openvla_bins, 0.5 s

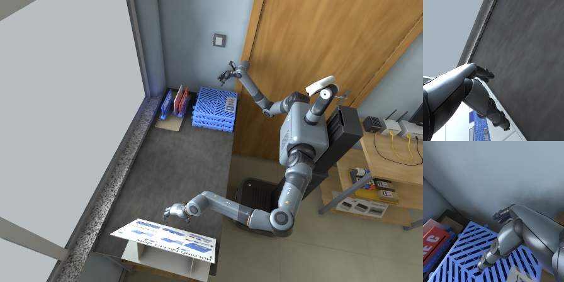R 70 -442 1627, -67 64 37, -8 -56 82, 96, tips 17 -13 122, 29 106 123, 6 107 125, -18 107 121. L -170 399 1119, -13 82 56, 89 35 -29, 96, tips 17 13 122, 29 -106 123, 6 -107 124, -18 -107 121. Base. Camera 1996, 8 -61 -79

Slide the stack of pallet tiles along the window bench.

128 128 128 128 128 128 255 128 128 128 128 128 128 128 128 128 128 128 128 152 51 159 163 116 93 255 128 128 128 128 128 128 128 128 128 128 128 128 128 128 128
